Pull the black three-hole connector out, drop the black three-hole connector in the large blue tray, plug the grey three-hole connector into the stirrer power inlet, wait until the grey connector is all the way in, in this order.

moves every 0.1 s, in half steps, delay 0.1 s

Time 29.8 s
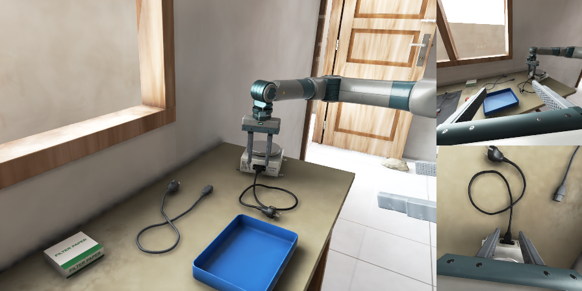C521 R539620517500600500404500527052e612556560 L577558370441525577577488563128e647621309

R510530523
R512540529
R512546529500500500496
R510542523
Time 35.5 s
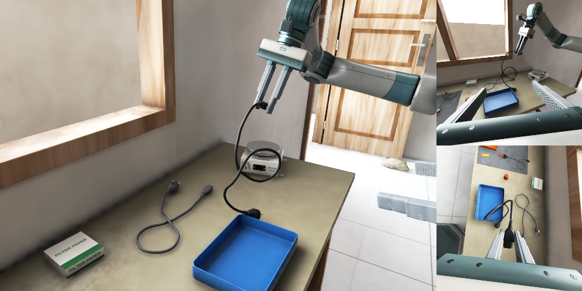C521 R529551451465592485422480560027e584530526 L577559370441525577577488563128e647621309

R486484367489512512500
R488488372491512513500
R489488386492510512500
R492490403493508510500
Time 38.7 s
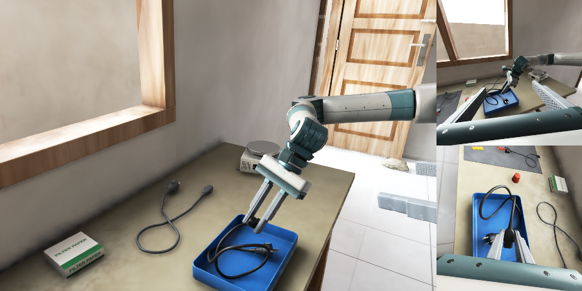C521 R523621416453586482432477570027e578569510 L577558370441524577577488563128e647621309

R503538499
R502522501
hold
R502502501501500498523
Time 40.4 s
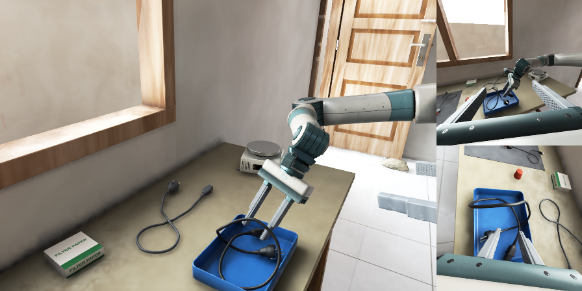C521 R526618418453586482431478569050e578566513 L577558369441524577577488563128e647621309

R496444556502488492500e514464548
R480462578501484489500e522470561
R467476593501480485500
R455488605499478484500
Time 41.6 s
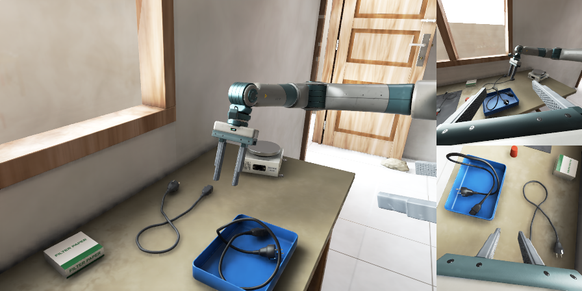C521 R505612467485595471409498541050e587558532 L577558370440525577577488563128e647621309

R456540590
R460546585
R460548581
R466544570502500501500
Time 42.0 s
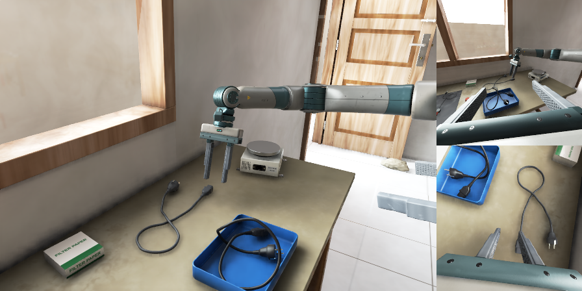C521 R498620482488595471408500538050e586560530 L577558370441525577577488563128e647621309

R472538558
R482528540
R488518528
hold
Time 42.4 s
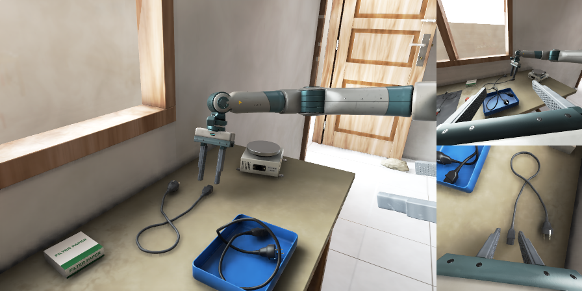C521 R493626490489595471407500538050e585562528 L577559370441525577577488563128e647621309

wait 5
R503496499
hold
hold
R501502498
R500510496
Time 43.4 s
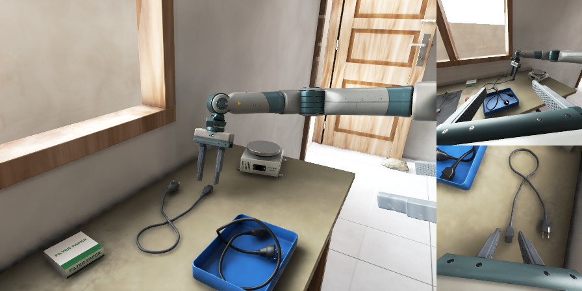C521 R493626491488595471408500538050e585562528 L577558370441525577577488563128e647621309

R497524492
R497534489500502500497
R496538487
R496536487
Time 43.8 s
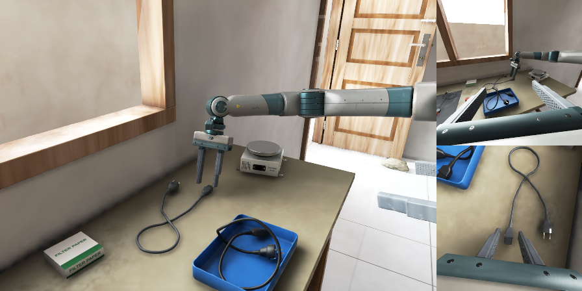C521 R492631490488595471408500538050e584564525 L577558370441525577577488563128e647621309

R497526492
R498516495
R502506496
hold
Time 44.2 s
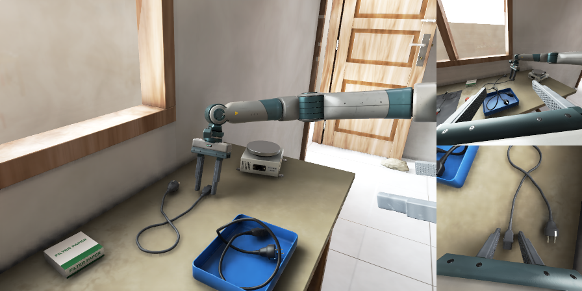C521 R491635489488595471408500539047e583566524 L577558370441525577577488563128e647621309

hold
R503498499502500501460
R503498499502500501460
R503498499500500500476
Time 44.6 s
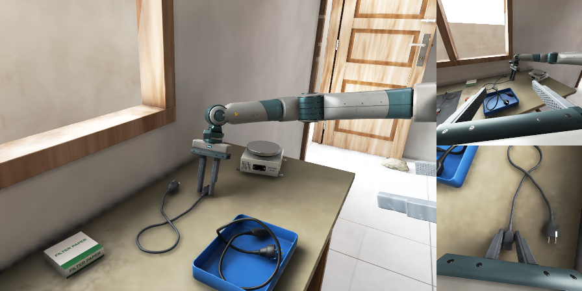C521 R491636489488595472408500539024e583566524 L577558370441525577577488563128e647621309

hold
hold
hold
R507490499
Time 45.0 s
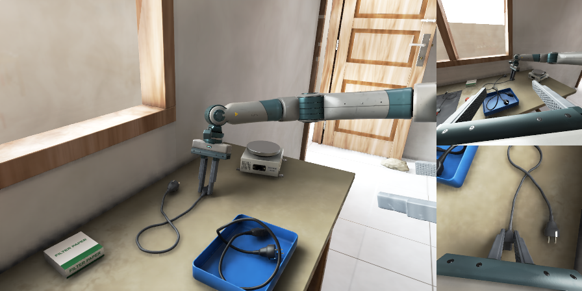C521 R491636489488595471408500539024e583566523 L577558370441525577577488563128e647621309

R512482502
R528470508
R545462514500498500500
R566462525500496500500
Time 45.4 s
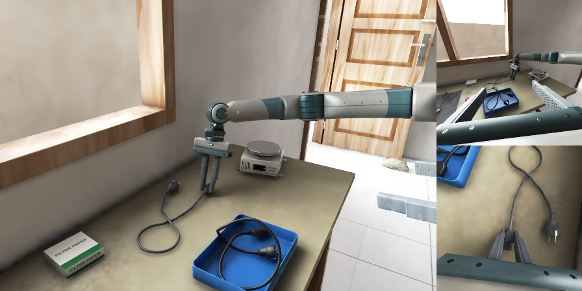C521 R494632490488595472408500539024e586565529 L577559370441524577577488563128e647621309

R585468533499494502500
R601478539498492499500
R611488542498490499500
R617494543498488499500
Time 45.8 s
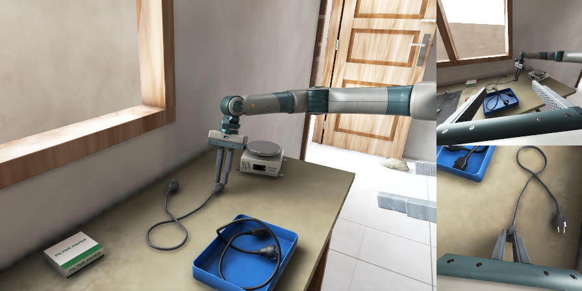C521 R509628496488595472406499535000e597563545 L577558370441524577577488563128e647621309

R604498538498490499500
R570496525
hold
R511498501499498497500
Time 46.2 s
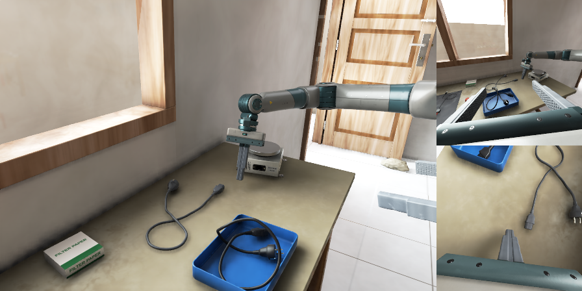C521 R522628501489595471405499532000e608562556 L577558370441524577577488563128e647621309

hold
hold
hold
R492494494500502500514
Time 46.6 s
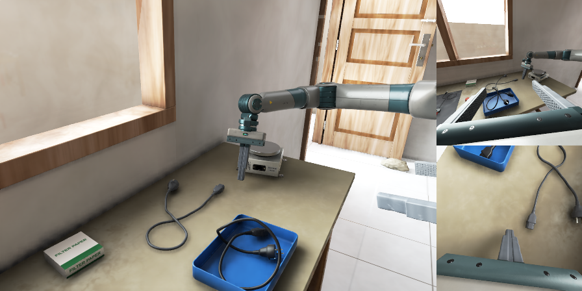C521 R522628501490595470405500531000e607562555 L577559370441525577577488563128e647621309

R479492489500504500539
R452488480500510500500
R433484472500514500511
R419484465502516501500
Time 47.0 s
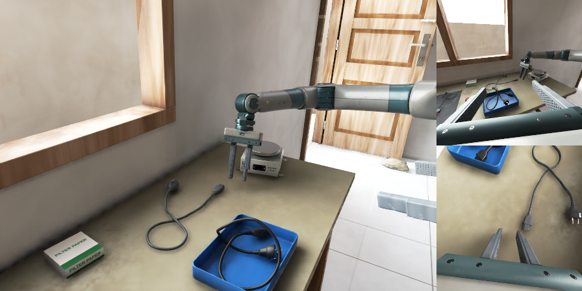C521 R516627498489595470406500535050e602563551 L577558370440525577577488563128e647621309

R418486467502516501500
R433490472502514501500
R454492481502510501500
R476494490
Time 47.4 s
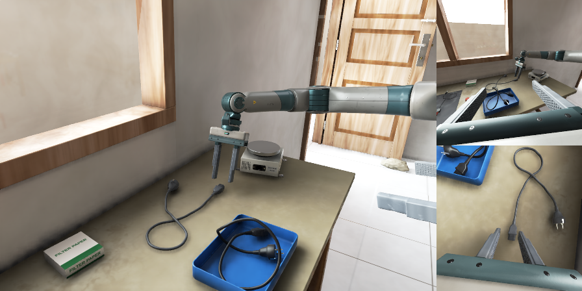C521 R504626494487595472410501543050e593563540 L577559370441525577577488563128e647621309

hold
hold
hold
R500504496
R498514495500502500500
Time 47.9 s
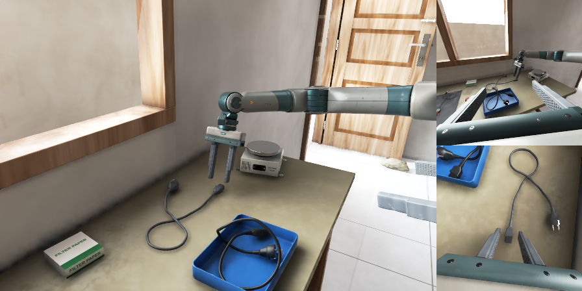C521 R502626493487595472410500543050e592563539 L577558370441525577577488563128e647621309

R495528493
R494538490499502502497
R492540489499502502500
R495538488
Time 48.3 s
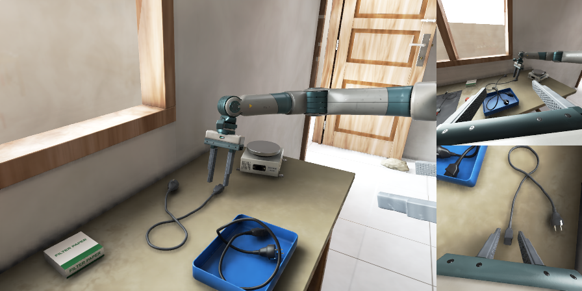C521 R501631492486595472410500544047e592566537 L577559370441525577577488563128e647621309

R496528491
R498518495
R500508496
hold
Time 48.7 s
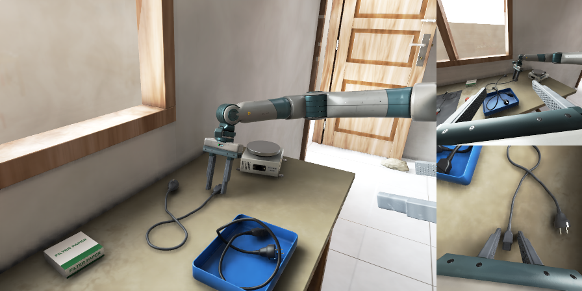C521 R500636491486595472411500545047e591567536 L577558370441525577577488563128e647621309

hold
R503496499500500500460
R503496499500500500460
R503496499500500500460
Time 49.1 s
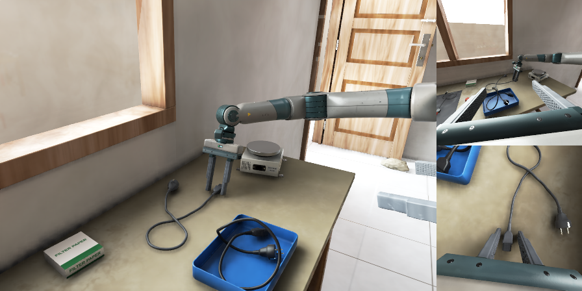C521 R500636491486595472411500545029e591568536 L577558370441525577577488563128e647621309

R503496499500500500490
R503496499500500500490
R501496498500500500490
hold
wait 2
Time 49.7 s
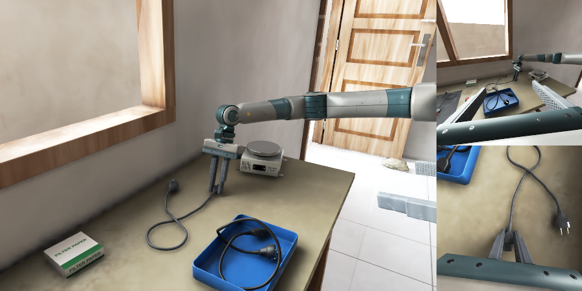C521 R500636491486595472410500545023e591568535 L577558370441525577577488563128e647621309

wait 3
R507490499
R514482503
R529470508
R545462517500496500500
